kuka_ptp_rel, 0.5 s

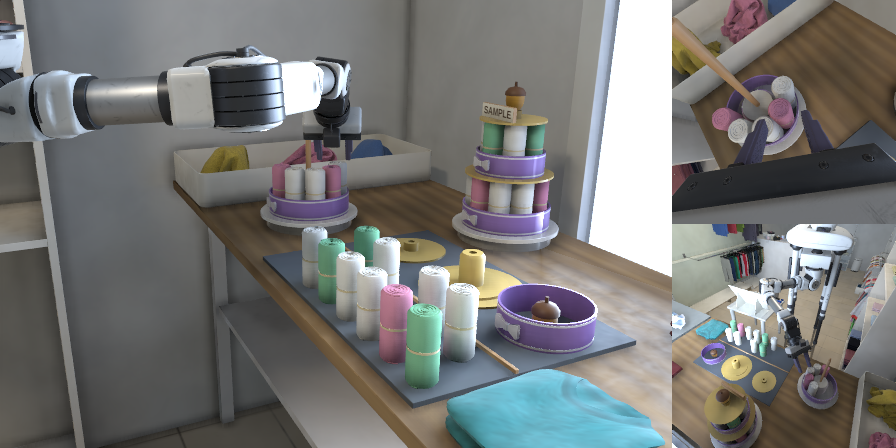R joints 53 94 -92 92 -79 46 -11, 887 41 173, 46 49 -74, 73 -68 0, 47. Torso joints 646. Base. Camera 34 -964 449, 62 72 -31, 76 -65 0

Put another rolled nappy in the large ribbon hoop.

PTP_REL {A1 18.75, A2 4.31, A3 -3.26, A4 19.67, A5 -9.65, A6 -6.20, A7 16.27}
GRIP(51.4)
